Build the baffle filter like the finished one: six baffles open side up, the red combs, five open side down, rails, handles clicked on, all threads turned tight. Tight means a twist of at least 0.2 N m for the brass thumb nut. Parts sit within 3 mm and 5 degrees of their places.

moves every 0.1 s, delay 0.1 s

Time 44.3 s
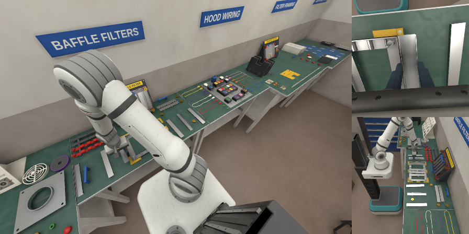C550 R420678325499600500417499445029e456536307

R544499534501500500500
R535499527
R523499518
R510499509
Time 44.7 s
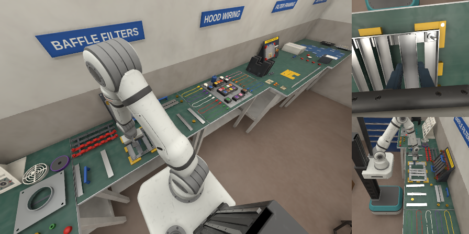C550 R437678339499600500417499445029e465533316

R503500503
hold
hold
R499505500
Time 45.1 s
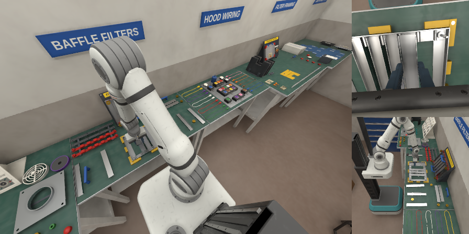C550 R440678341500600501417500444029e467533318

R499512500
R499519500
R498522500
R499520500
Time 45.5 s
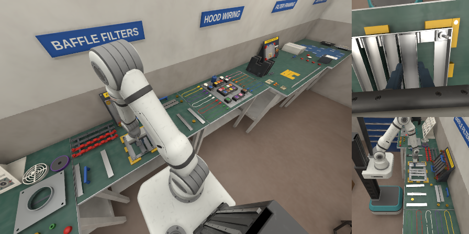C550 R440682341500600501417500445029e464536320

R500515500
R500510500
R500508500
R500505500
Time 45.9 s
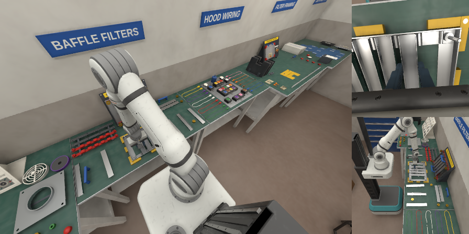C550 R440689341500600501417500445029e459542324

hold
hold
R501501500500500500510
R501501500500500500503
R500496500
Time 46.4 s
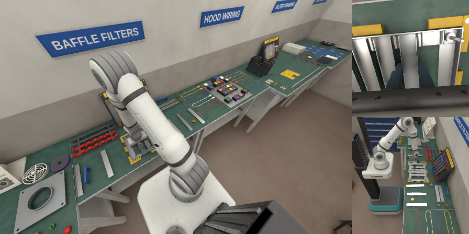C550 R440691341500600501417500445029e458543325

R500488500
R496476496
R489466491
R478468484
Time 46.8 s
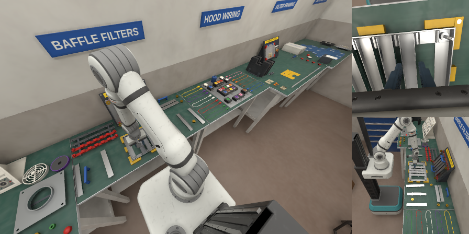C550 R438684340499600501417500445032e461539322

R468481475
R461494470500500500508
R457500468
R457502468
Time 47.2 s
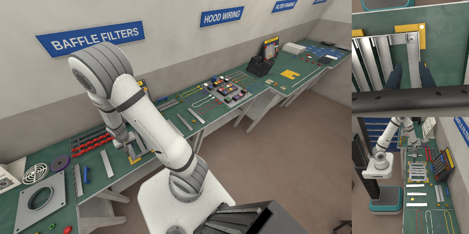C550 R425677330500600501417500445037e460534310

R458502467499500500500
R458503467
R458503468
R458503468
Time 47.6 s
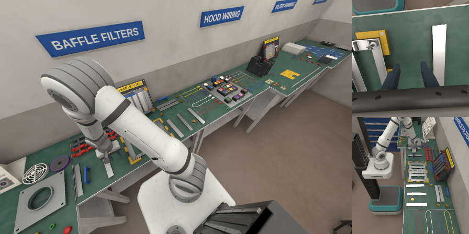C550 R406678316500600501417500445040e451538302

R458502468
R458502468
R458502468
R458503468
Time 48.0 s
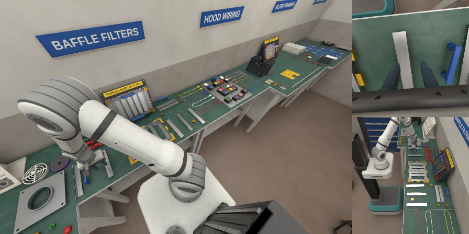C550 R388679303500600501417500445040e442543293

R458503467499499500500
R458503468
R459503469
R465502473
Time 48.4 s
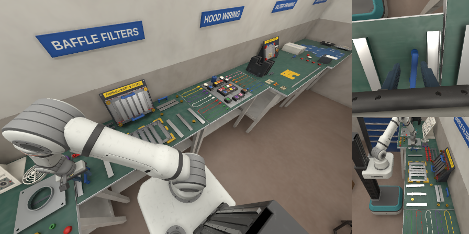C550 R370680289500600500417500444040e433552285

R475501480
R486500489
R495500496
hold
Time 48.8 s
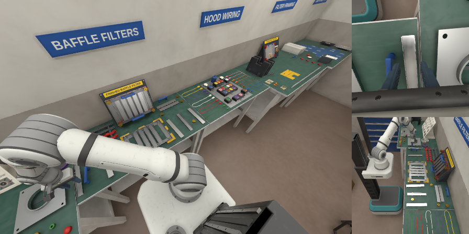C550 R361681282500600500417500444040e428558281

R500500500
hold
R500496501
R500488500
R496486507
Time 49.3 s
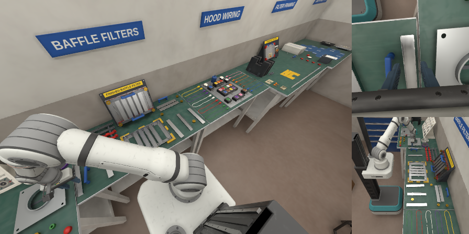C550 R361679282500600500417500444040e429558281

R487490520
R480500532
R476509538
R479512534
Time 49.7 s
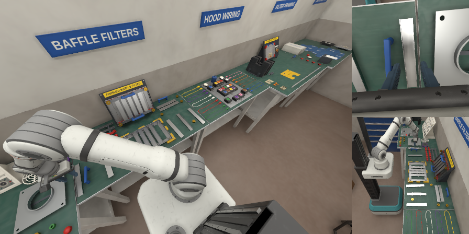C550 R356676289500600500417500444040e428559284

R484510524
R491505513
hold
R500500501
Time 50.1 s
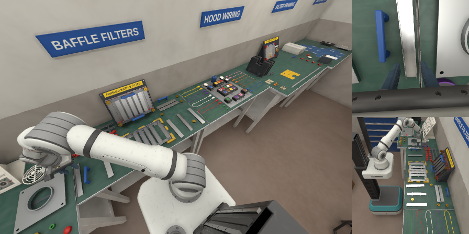C550 R349680300500600500417500444040e424567290

R500500500500501500500
hold
hold
R500505500
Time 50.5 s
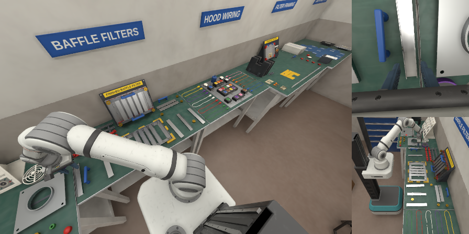C550 R349680300500600500417500445040e424567291

R500512501
R500519501
R500521501
R500519500
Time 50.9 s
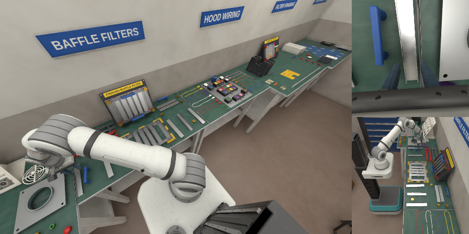C550 R349686301500600500417500445040e422570291

R500513500
hold
hold
hold
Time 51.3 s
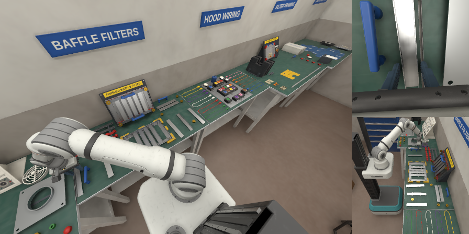C550 R349691301500600500417500445040e421574291

R500500500500500500484
hold
hold
hold
hold
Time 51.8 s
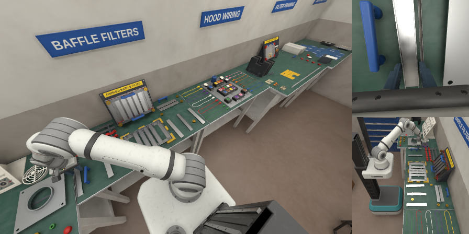C550 R349691301500600500417500445030e420574291

hold
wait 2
R501490500
R501479500
R505464503
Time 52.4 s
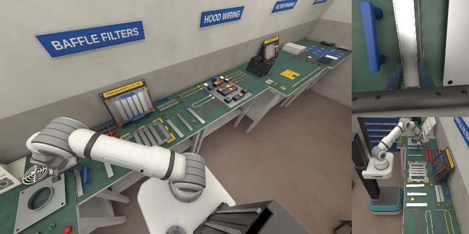C550 R349690301500600500417500445029e421573291

R512456508
R525461518
R536473527499500499500
R542487532
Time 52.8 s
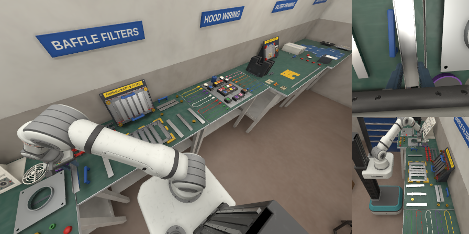C550 R355674304500600500417500445029e428560293

R545496534499500498500
R546500534499500498500
R545499534498500499500
R545499533
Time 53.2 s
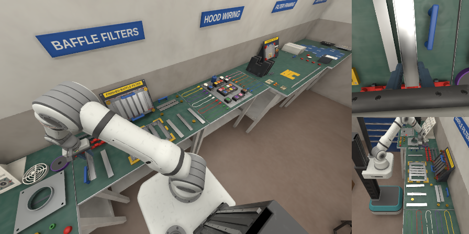C550 R373671318501600498417500445029e438550300

R546499533499500499500
R546500533499500498500
R545500534
R545500534499500499500
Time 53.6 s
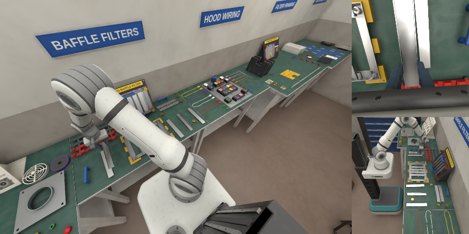C550 R393671332502600496417500445029e447543309

R545500533499500499500
R544506533499500499500
R540512530
R528517520
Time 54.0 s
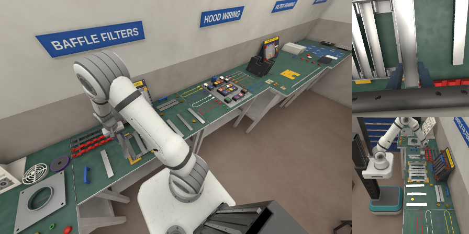C550 R411672347503600494417499445029e456540318

R514517510500500499500
R505511503
R501504501
hold
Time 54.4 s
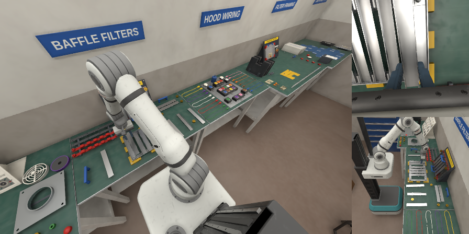C550 R420678352504600494417500444029e457543323

hold
R500508500
R501516501
R501520501
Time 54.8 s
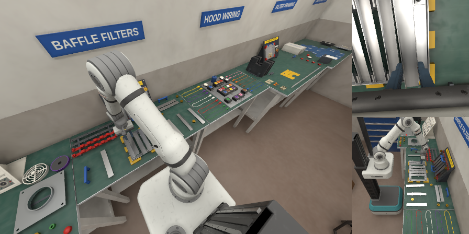C550 R420680352504600494417500444029e456544324

R500519501
R499514501
R499510502501500501500
R499506502502500501500
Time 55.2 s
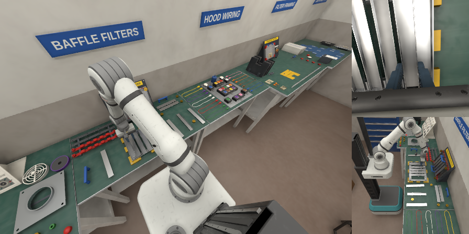C550 R420687353504600494417500444029e453549327

R500504500502500502500
R500503499503500502500
R501502499503500502500
R501502499503500501500
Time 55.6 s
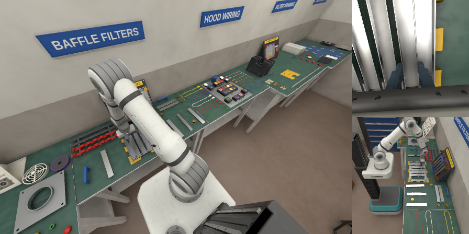C550 R419690353502600497417500444029e452549327

R501502499502500501500
R500502500501500501500
hold
R500501500
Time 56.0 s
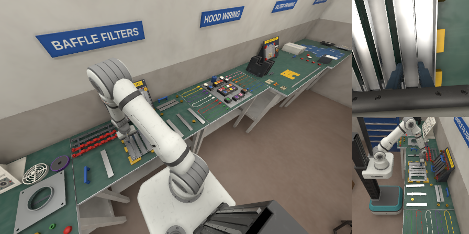C550 R419690353500600500417500445029e452549327

hold
R500500500500500500500
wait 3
R500500500500500500510
R500500500500500500503
hold
R500494500
R501485500
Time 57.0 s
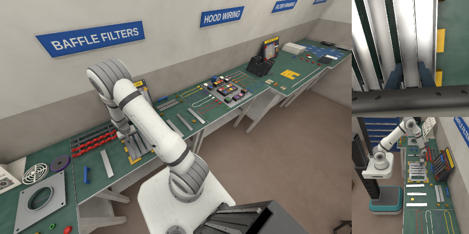C550 R420690353500600500417500445032e452549327

R508472502
R517463505
R531469510
R544483513500500500508
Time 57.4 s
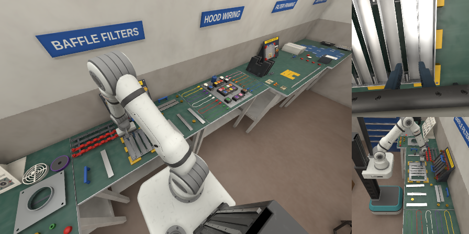C550 R422682354500600500417500445032e459541324

R550495516
R551499516
R552499516
R552500516
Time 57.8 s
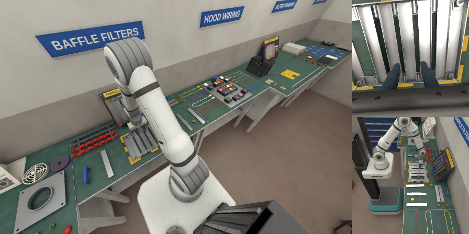C550 R443676360500600500417500445040e471536326

R552500517
R551500516
R552500516
R552500516500500500500
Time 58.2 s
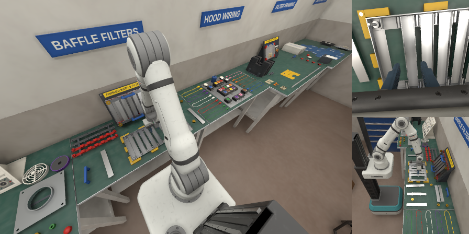C550 R465676367500600500417500445040e484533331

R552500516
R551499517
R551499517
R551500517
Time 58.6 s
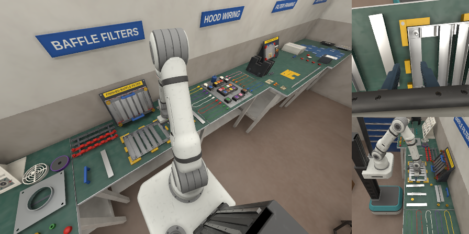C550 R487676373499600500417499445040e497533336

R552501516
R552501516
R551502517
R548505516
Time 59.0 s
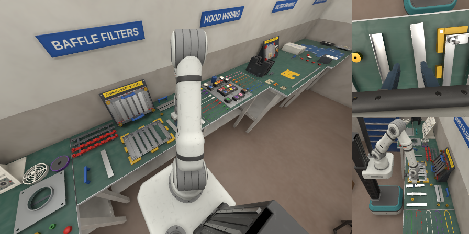C550 R509676380499600500417499445040e510534339

R537509512
R523512507
R510509504
hold
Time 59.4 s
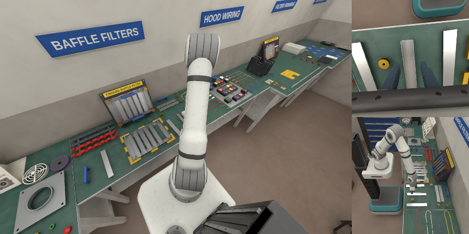C550 R525679385500600500417500445040e520538344

R500500500
hold
hold
R497503503
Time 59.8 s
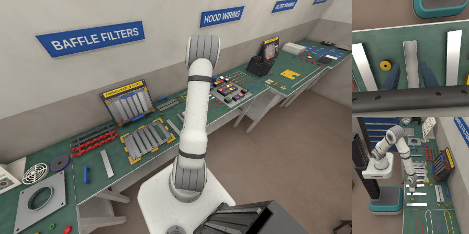C550 R525680385500600500417500445040e520539345

R494508506
R493516508
R494523507
R496521504
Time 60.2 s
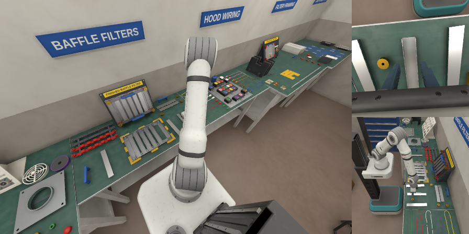C550 R524684388500600500417500445040e519542348

R498515501
R500508500
hold
hold
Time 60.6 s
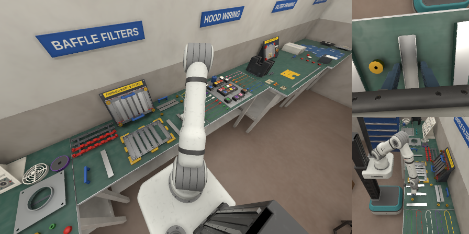C550 R522691389500600500417500445040e519547353

R500499499500500500484
hold
R500500500
hold
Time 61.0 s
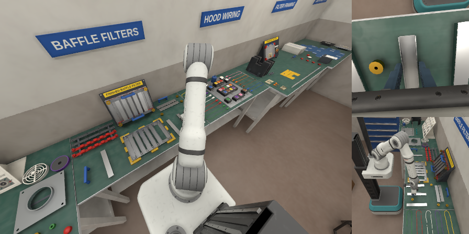C550 R523691389500600500417500445030e519547353

hold
hold
R500492500
R498483499
R491472495
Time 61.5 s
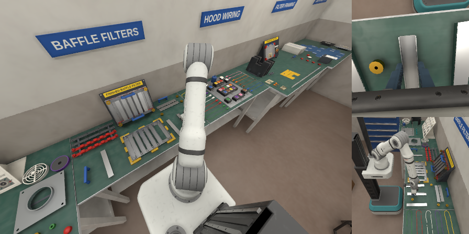C550 R523690389500600500417500445029e519546352

R481468490
R468476484
R458489478
R454497476
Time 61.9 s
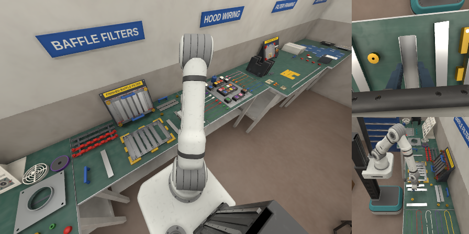C550 R515679385500600500417500445029e513537343

R454499476
R454499475
R454499476
R455499476
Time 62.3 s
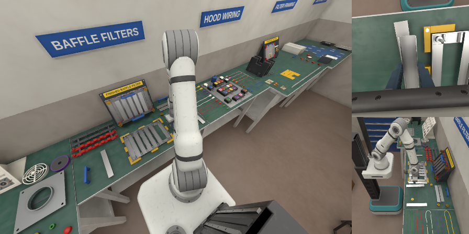C550 R495678375500600500417500445029e501534338

R457499477
R467499483
R478499489
R490500495
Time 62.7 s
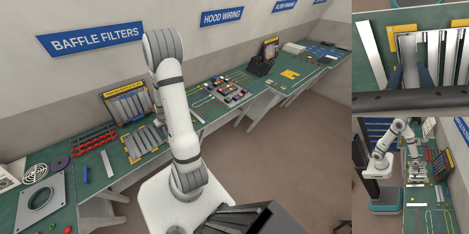C550 R478677366500600500417500445029e490533334

hold
R500500500
hold
R500500500501500500500
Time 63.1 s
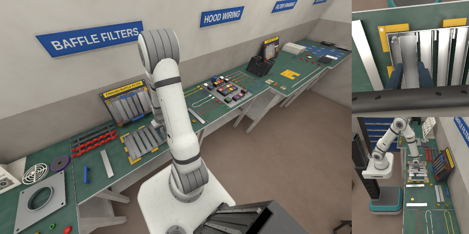C550 R475678364500600500417500445029e489533333

R500505500
R500512500
R500519500
R501523500
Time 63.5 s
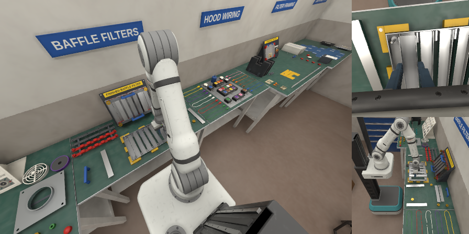C550 R475680364500600501417500445029e488534335

R501519500
R500514500
R500511499
R500509500
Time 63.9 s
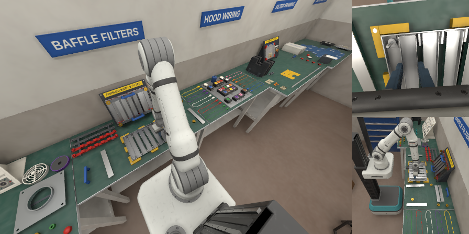C550 R475688364500600501417500445029e485540341

R500505500
hold
hold
R500500500
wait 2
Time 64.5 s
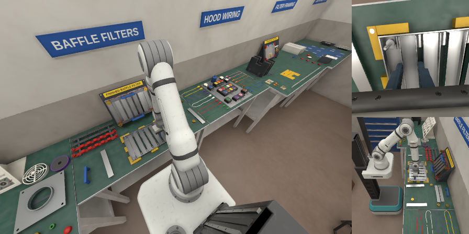C550 R475690364500600501417500445029e484542343

hold
R500500500500500500510
R500500500500500500503
R500497500
R500489500
R497477499500501500500
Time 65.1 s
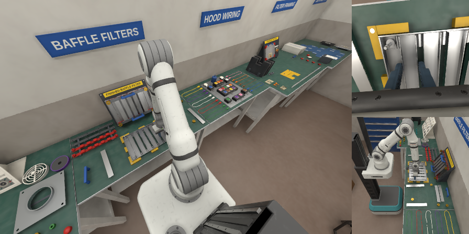C550 R475689364500600501417500445032e485541342

R489464498500504500500
R477461496500509500500
R463472493500515500500
R454487492499518500500
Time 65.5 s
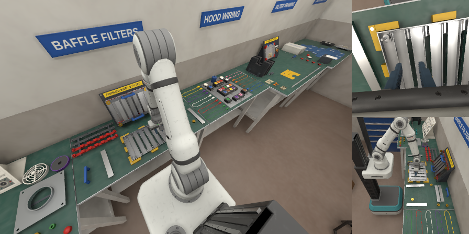C550 R468675363500600501412500453032e486532331

R450497492499519500500
R450500491500520500500
R450501490500520500500
R450501491500520500500
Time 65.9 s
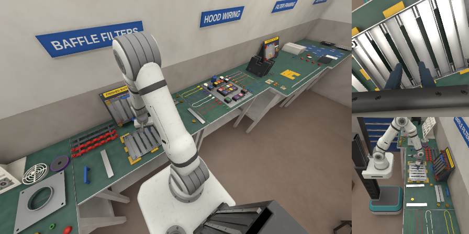C550 R448674359500600501402501479032e476533325

R451501492500520500500
R451501491500520501500
R450501491500519501500
R450501491500519501500
